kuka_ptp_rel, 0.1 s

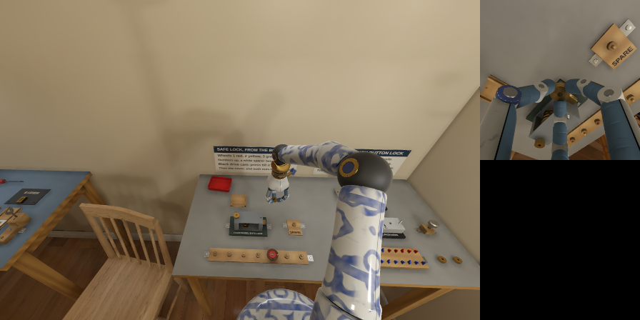R joints 24 50 40 87 -37 56 -160, 588 17 120, 1 -1 -100, -99 -14 0, 18, tips 0 -15 146, 13 8 145, -17 10 146. Torso joints 571. Base. Camera 25 154 806, 77 3 -64, 4 -100 0

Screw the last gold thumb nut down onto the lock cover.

PTP_REL {A1 -0.56, A2 -1.83, A3 0.22, A4 3.73, A5 0.08, A6 -1.79, A7 2.45}
GRIP(3.2)
SET_thumb({thumb_x 0.0, thumb_y -1.9, thumb_z 1.0})
SET_index({index_x 2.0, index_y 1.0, index_z 1.5})
SET_middle({middle_x -2.0, middle_y 1.0, middle_z 1.5})
